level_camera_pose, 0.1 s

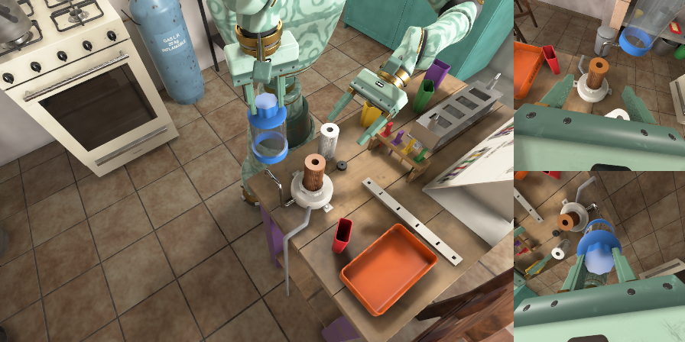R -20 372 396, 0 100 -1, -97 0 -26, 42. L 156 489 424, -68 56 -48, -57 0 82, 82. Base. Camera 682, -8 83 55, 100 10 0
R495593349500600499403500474042 L539622356432556452443500582082 B500500500

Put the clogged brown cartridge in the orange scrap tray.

R488593351499600500403499474033 L530628349433556452442501582082
